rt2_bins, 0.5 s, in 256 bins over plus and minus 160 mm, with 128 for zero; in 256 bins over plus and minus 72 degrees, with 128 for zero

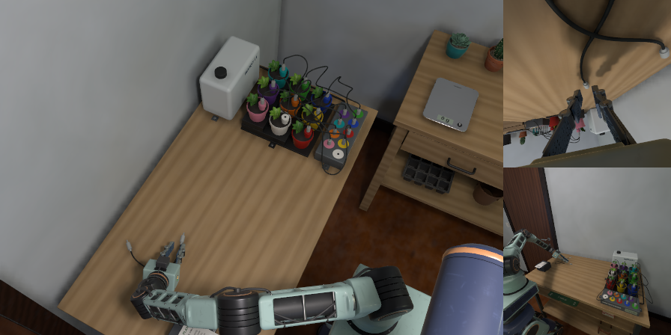R 630 51 52, 23 -74 -64, 96 29 1, 25. Base. Camera 179 416 1511, 22 -44 -87, -89 -46 0

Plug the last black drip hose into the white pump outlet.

0 133 109 111 128 128 128 210 128 128 128
